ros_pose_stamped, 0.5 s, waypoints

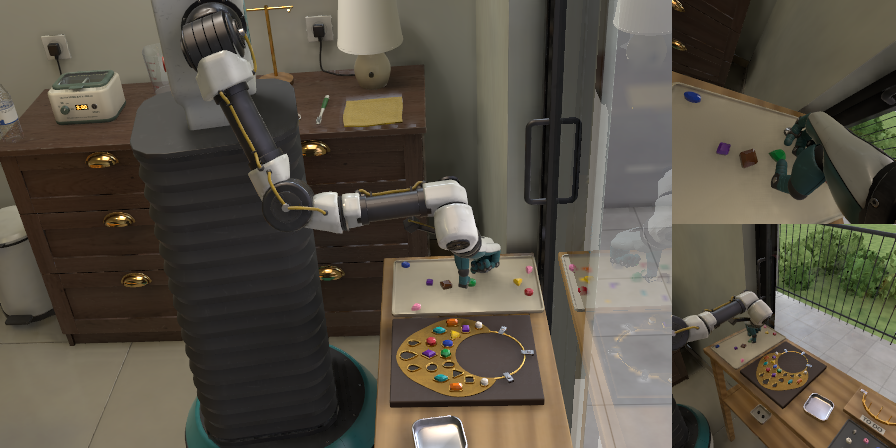R 457 -334 15, 0 0 -100, 58 81 0, 12, tips 17 28 106, 18 67 108, 6 43 74, -10 40 66, -22 39 60. Base. Camera 147 -1714 1086, 3 84 -54, 99 -10 -10
pose: {position: {x: 0.4565, y: -0.3339, z: 0.0154}, orientation: {x: 0.306, y: 0.952, z: -0.002, w: 0.001}}
gripper: {position: 0.0124}
thumb: {thumb_x: 0.0169, thumb_y: 0.0276, thumb_z: 0.1060}
index: {index_x: 0.0178, index_y: 0.0667, index_z: 0.1082}
middle: {middle_x: 0.0062, middle_y: 0.0434, middle_z: 0.0742}
ring: {ring_x: -0.0096, ring_y: 0.0401, ring_z: 0.0658}
little: {little_x: -0.0216, little_y: 0.0389, little_z: 0.0595}
base: {forward: 0.0000, left: 0.0000, turn_left: 0.000}

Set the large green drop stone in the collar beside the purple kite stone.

pose: {position: {x: 0.4563, y: -0.3359, z: 0.0154}, orientation: {x: 0.307, y: 0.952, z: -0.002, w: 0.001}}
gripper: {position: 0.0136}
thumb: {thumb_x: 0.0178, thumb_y: 0.0268, thumb_z: 0.1068}
index: {index_x: 0.0182, index_y: 0.0665, index_z: 0.1082}
middle: {middle_x: 0.0062, middle_y: 0.0434, middle_z: 0.0734}
ring: {ring_x: -0.0097, ring_y: 0.0400, ring_z: 0.0641}
little: {little_x: -0.0214, little_y: 0.0388, little_z: 0.0595}
base: {forward: 0.0006, left: 0.0002, turn_left: 0.000}
